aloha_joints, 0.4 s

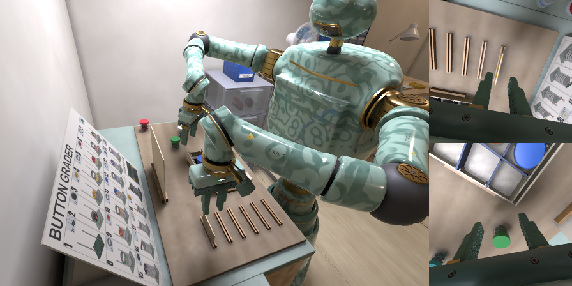R joints 109 44 -110 116 -121 93 -87, 449 -202 90, 6 -7 -100, 76 65 0, 58. L joints 95 32 -84 90 125 -115 1, 531 157 129, 0 0 -100, 100 -7 0, 26. Torso joints 306. Base. Camera 729 470 552, -42 -72 -55, -89 45 9
[1.657, 0.564, -1.473, 1.572, 2.180, -2.004, 0.025, 0.23, 1.908, 0.770, -1.928, 2.025, -2.118, 1.625, -1.521, 0.53, 0.306, 0.000, 0.000, 0.000]

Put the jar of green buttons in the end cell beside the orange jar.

[1.658, 0.564, -1.474, 1.572, 2.181, -2.005, 0.026, 0.23, 1.904, 0.886, -1.929, 1.854, -1.993, 1.584, -1.810, 0.53, 0.306, 0.000, 0.000, 0.000]
